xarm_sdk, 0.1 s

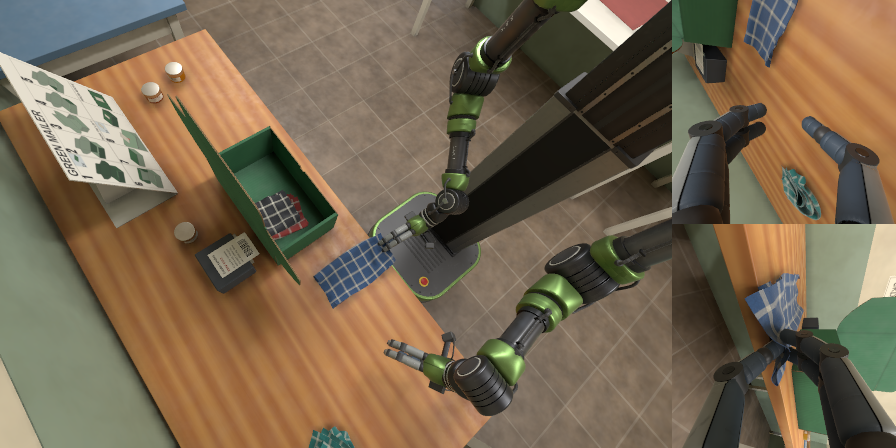R 406 -93 21, 97 -11 -23, 23 -3 97, 0, tips 0 -8 146, 12 4 147, -12 5 148. L 599 137 133, 32 -59 -74, -35 66 -67, 39, tips 0 29 146, 12 -27 147, -12 -28 147. Base. Camera 765 -52 934, -28 -19 -94, -79 60 12
right.set_servo_cartesian([405.5, -92.6, 20.6, 103.5, 0.0, 83.7])
right.set_gripper_position(0)
right.move_thumb(0.0, -7.9, 146.4)
right.move_index(11.5, 4.1, 147.3)
right.move_middle(-11.5, 4.9, 147.7)
left.set_servo_cartesian([598.7, 137.5, 132.6, -137.9, 0.0, -152.0])
left.set_gripper_position(263)
left.move_thumb(0.0, 28.7, 145.8)
left.move_index(11.5, -27.3, 146.9)
left.move_middle(-11.5, -27.6, 146.7)
base.move(0.0, 0.0, 0.0)

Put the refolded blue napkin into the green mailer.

right.set_servo_cartesian([407.0, -92.6, 48.0, 105.4, -0.1, 84.5])
right.set_gripper_position(2)
right.move_thumb(0.0, 4.6, 140.9)
right.move_index(11.5, -5.1, 143.0)
right.move_middle(-11.5, -5.5, 142.9)
left.set_servo_cartesian([598.3, 137.6, 132.8, -137.9, 0.0, -152.0])
left.move_thumb(0.0, 28.8, 145.7)
left.move_index(11.5, -27.4, 146.9)
left.move_middle(-11.5, -27.3, 146.6)
base.move(0.1, -0.1, 0.0)
